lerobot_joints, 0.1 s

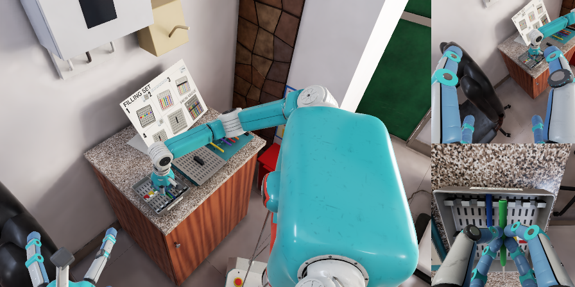R joints 51 22 -49 69 49 -87 30, 526 -143 829, 7 1 -100, 96 26 7, 7, tips 0 -9 121, 11 0 122, 0 11 122, -10 0 122. L joints 48 74 7 102 -67 85 -77, 442 330 1340, 47 -71 -52, -62 -69 38, 126, tips 0 73 123, 73 0 123, 0 -73 123, -73 0 123. Torso joints 510. Base. Camera 202 442 1792, 13 -66 -74, -98 -21 1
{"right_j1.pos": 51.3, "right_j2.pos": 21.6, "right_j3.pos": -49.4, "right_j4.pos": 69.1, "right_j5.pos": 49.3, "right_j6.pos": -86.8, "right_j7.pos": 30.4, "right_grip.pos": 6, "right_thumb_x.pos": 0.0, "right_thumb_y.pos": -9.4, "right_thumb_z.pos": 121.4, "right_index_x.pos": 11.1, "right_index_y.pos": 0.0, "right_index_z.pos": 122.3, "right_middle_x.pos": 0.0, "right_middle_y.pos": 11.0, "right_middle_z.pos": 122.1, "right_ring_x.pos": -10.0, "right_ring_y.pos": 0.0, "right_ring_z.pos": 121.8, "left_j1.pos": 47.5, "left_j2.pos": 74.4, "left_j3.pos": 7.0, "left_j4.pos": 102.1, "left_j5.pos": -66.7, "left_j6.pos": 85.0, "left_j7.pos": -76.5, "left_grip.pos": 100, "left_thumb_x.pos": 0.0, "left_thumb_y.pos": 72.7, "left_thumb_z.pos": 123.1, "left_index_x.pos": 72.8, "left_index_y.pos": 0.0, "left_index_z.pos": 123.1, "left_middle_x.pos": 0.0, "left_middle_y.pos": -72.8, "left_middle_z.pos": 123.1, "left_ring_x.pos": -72.8, "left_ring_y.pos": 0.0, "left_ring_z.pos": 123.1, "t1.pos": 510.2, "forward.pos": 0.0, "left.pos": 0.0, "turn_left.pos": 0.0}

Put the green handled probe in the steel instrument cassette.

{"right_j1.pos": 53.2, "right_j2.pos": 18.2, "right_j3.pos": -49.7, "right_j4.pos": 61.5, "right_j5.pos": 49.8, "right_j6.pos": -87.3, "right_j7.pos": 30.4, "right_grip.pos": 0, "right_thumb_x.pos": 0.0, "right_thumb_y.pos": 0.4, "right_thumb_z.pos": 115.9, "right_index_x.pos": -9.4, "right_index_y.pos": 1.0, "right_index_z.pos": 108.8, "right_middle_x.pos": 0.0, "right_middle_y.pos": -8.4, "right_middle_z.pos": 109.6, "right_ring_x.pos": 9.4, "right_ring_y.pos": 1.0, "right_ring_z.pos": 109.4, "left_j1.pos": 47.6, "left_j2.pos": 74.4, "left_j3.pos": 7.0, "left_j4.pos": 102.1, "left_j5.pos": -66.7, "left_j6.pos": 85.0, "left_j7.pos": -76.5, "left_grip.pos": 100, "left_thumb_x.pos": 0.0, "left_thumb_y.pos": 72.7, "left_thumb_z.pos": 123.1, "left_index_x.pos": 72.8, "left_index_y.pos": 0.0, "left_index_z.pos": 123.1, "left_middle_x.pos": 0.0, "left_middle_y.pos": -72.8, "left_middle_z.pos": 123.1, "left_ring_x.pos": -72.8, "left_ring_y.pos": 0.0, "left_ring_z.pos": 123.1, "t1.pos": 510.2, "forward.pos": -0.2, "left.pos": 0.0, "turn_left.pos": 0.0}
